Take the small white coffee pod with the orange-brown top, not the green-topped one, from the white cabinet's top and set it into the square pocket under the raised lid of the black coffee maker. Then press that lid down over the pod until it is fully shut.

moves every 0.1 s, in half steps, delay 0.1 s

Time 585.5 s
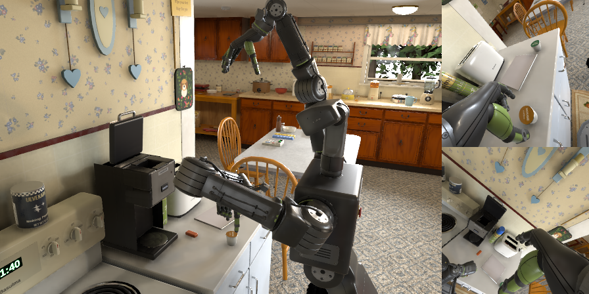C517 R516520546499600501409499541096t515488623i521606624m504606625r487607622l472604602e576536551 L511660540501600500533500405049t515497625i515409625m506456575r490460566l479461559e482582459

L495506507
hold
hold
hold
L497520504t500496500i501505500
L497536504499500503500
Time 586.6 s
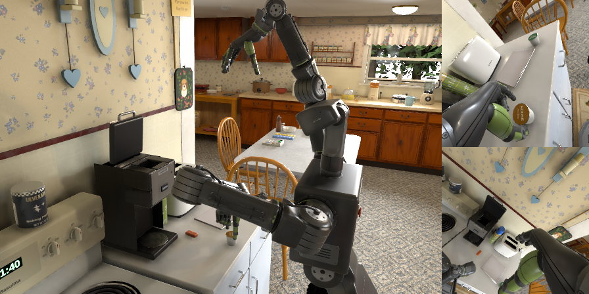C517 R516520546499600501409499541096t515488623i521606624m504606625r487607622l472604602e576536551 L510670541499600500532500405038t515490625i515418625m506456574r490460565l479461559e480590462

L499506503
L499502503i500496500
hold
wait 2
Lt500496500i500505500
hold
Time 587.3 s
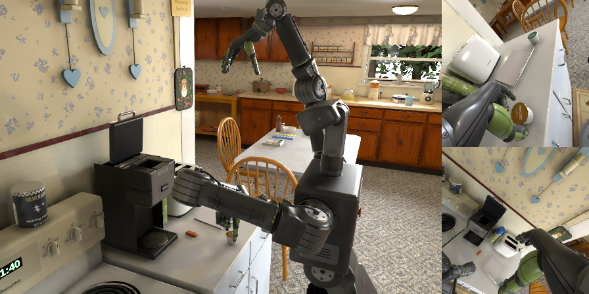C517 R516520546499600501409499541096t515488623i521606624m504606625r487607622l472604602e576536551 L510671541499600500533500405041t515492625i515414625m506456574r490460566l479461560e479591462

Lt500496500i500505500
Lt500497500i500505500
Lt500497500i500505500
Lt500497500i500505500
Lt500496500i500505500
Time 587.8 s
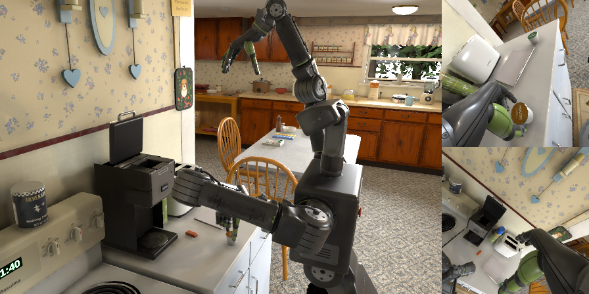C517 R516520546499600501409499541096t515488623i521606624m504606625r487607622l472604602e576536551 L510671541499600500533500405032t515486625i515423625m506456574r490460566l479461560e479591462

Lt500496500i500505500
Lt500496500i500505500
Lt500495500i500505500
Lt500498500i500502500
Lt500494499i500506499m500500498r500500498l500500498
Lt500493498i500507498m500500497r500500497
Lt501491498i501509498m500500497l501500497
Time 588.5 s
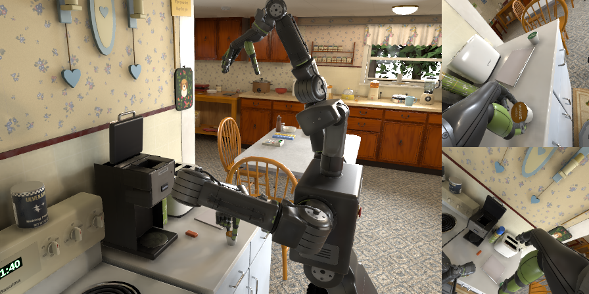C517 R516520546499600501409499541096t515488623i521606624m504606625r487607622l472604602e576536551 L510671541499600500533500405025t515483625i515428626m506456574r490460566l479461559e479591462

Lt500491499m500500497r500500497
Lm500500497r500500497l501499498
Lm500500497r500500497l500500498
Lm500500497r500500497l500500498
hold
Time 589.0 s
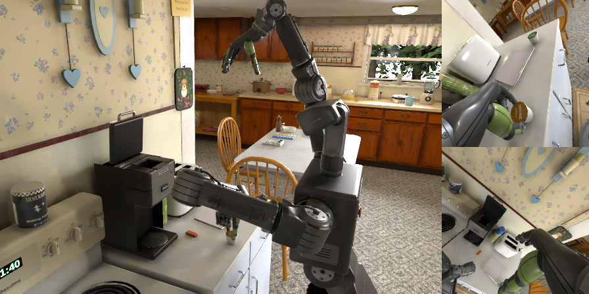C517 R516520546499600501409499541096t515488623i521606624m504606625r487607622l472604602e576536551 L510671541499600500533500405024t515482624i515429625m506456569r490460561l479460555e479591462

Lm500500497r500499498l500499498
hold
hold
L501480502m500499499r499499499l500499499e505474488
L499456503e510454481
L497430504e517438473
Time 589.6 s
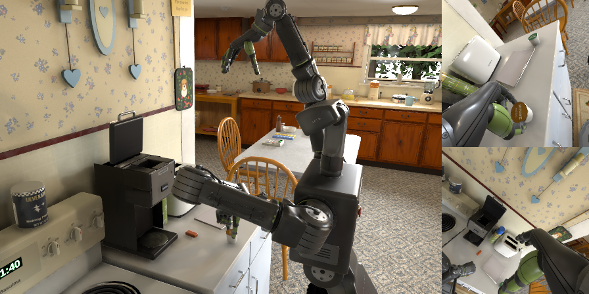C517 R516520546499600501409499541096t515488623i521606624m504606625r487607622l472604602e576536551 L510668541499600500533500405025t515482624i515429625m506456565r490459558l478459553e480589462

L496416502
L494406501
L487404500
L478404498499500498500
L470406496e519460444
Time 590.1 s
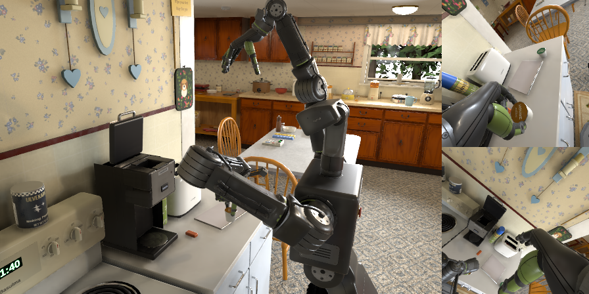C517 R516520546499600501409499541096t515488623i521606624m504606625r487607622l472604602e576536551 L508643540499600500532500405025t515482624i515429625m506455565r490458558l478459552e485573454

L462408493
L455412493
L450416491
L444418490
L441420489
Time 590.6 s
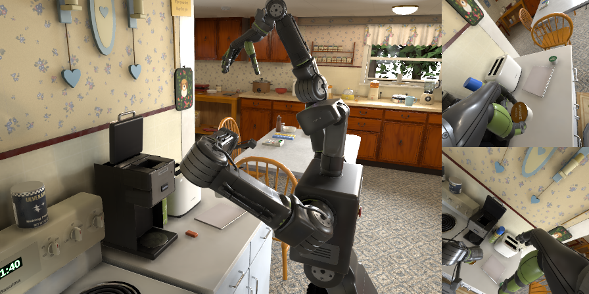C517 R516520546499600501409499541096t515488623i521606624m504606625r487607622l472604602e576536552 L497618537500600500533500405025t515482624i515429625m506455565r490458558l478459552e489567443

L440422487e508494468
L440424487e510492476
L439424488e507494485
L432428492e503496494
L423436497e500498504
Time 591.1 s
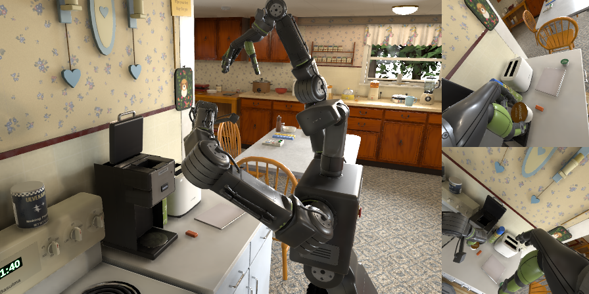C517 R516520546499600501409499541096t515488623i521606624m504606625r487607622l472604602e576536551 L480596532500600500533500405025t515482624i515429625m506455565r490458558l478459552e490566438

L414450501e497502515
L409464504499500498500e495506523
L402480508e493510533
L398494513
L404502516
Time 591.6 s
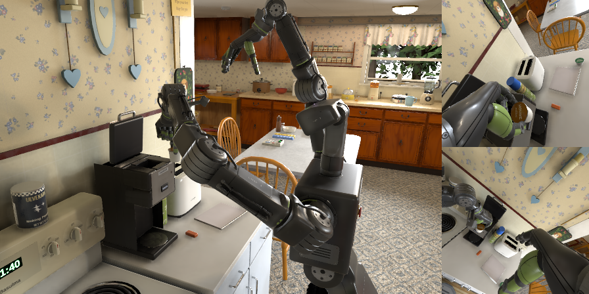C517 R516520546499600501409499541096t515488623i521606624m504606625r487607622l472604602e576536552 L459585532501600500532500405025t515482624i515429625m506455565r490458558l478459552e489567447

L414508517
L432510514
L451508511
L472504506
hold
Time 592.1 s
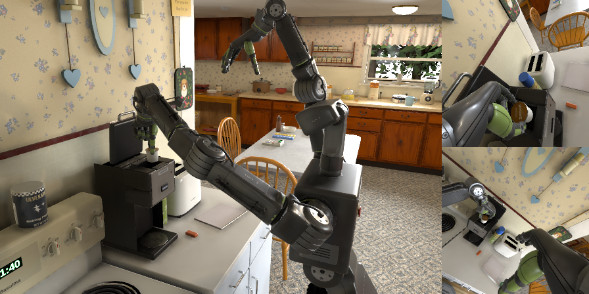C517 R516520546499600501409499541096t515488623i521606624m504606625r487607622l472604602e576536551 L438586535501600500533499405025t515482624i515429625m506455565r490458558l478459552e488572465

L495500503501500502500
hold
L496504505
L491516509
L485530510
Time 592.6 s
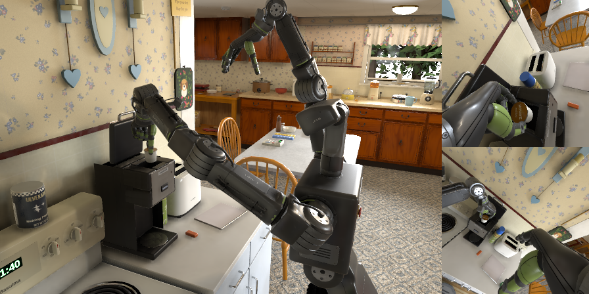C517 R516520545499600501409499541096t515488623i521606624m504606625r487607622l472604602e576536551 L437587534500600500533500405025t515482624i515429625m506455565r490458558l478459552e488572466

L485540510
L486544508
L492542507t502491499r500499499e488510461
L496540505501498502500
L499534503
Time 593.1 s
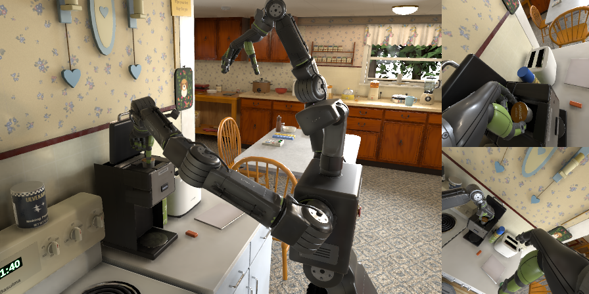C517 R516520546499600501409499541096t515488623i521606624m504606625r487607622l472604602e576536551 L435597536500600500533500406025t515482625i515429625m506455565r490458557l478459552e485576463

L499530503
L496522505
L496518505
L494516506499500498500t499491499i500507499
hold
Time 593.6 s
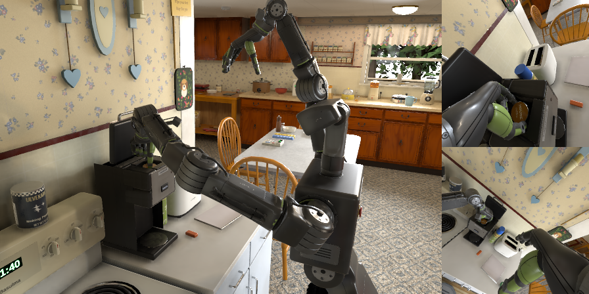C517 R516520545499600501409499541096t515488623i521606624m504606625r487607622l472604602e576536552 L436602535499600501533501406025t516483625i516430625m506455565r490457557l478459552e483578458

L492508507
hold
hold
L495506503
L498508501
hold
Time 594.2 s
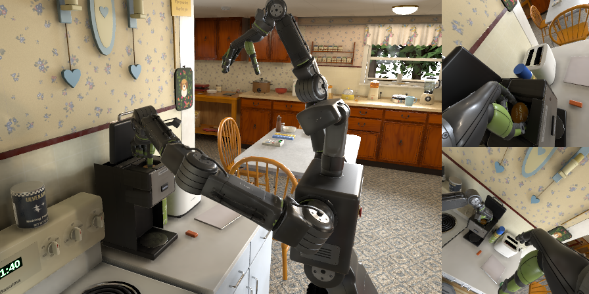C517 R516520546499600501409499541096t515488623i521606624m504606625r487607622l472604602e576536552 L436603536499600501533501405025t515483625i515431625m506455565r490457557l478459552e483579458

hold
hold
Lt500495499i500503499
Lt500501500i500501500
Lt500503500i500498500
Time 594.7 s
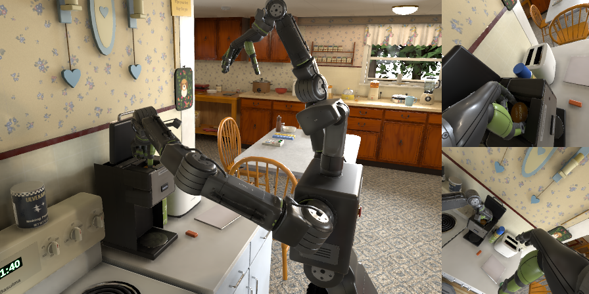C517 R516520546499600501409499541096t515488623i521606624m504606625r487607622l472604602e576536552 L436603535499600501533501406025t515483625i515430625m506455565r490457557l478459552e483579457

L496502505t500504500i500497500
hold
hold
Lt499503500i499496500
Li500495500
Li499494500
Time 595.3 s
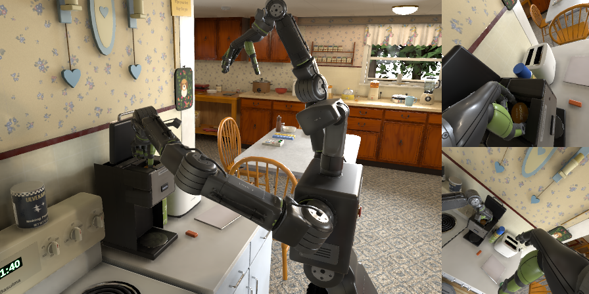C517 R516520546499600501409499541096t515488623i521606624m504606625r487607622l472604602e576536552 L436603536500600501533501406027t516485625i515430625m506455565r490457557l478459552e483579457

Lt499504499
Li499494500
Lt499505500i499493501
L495500503i499493500
L495498503t498506500
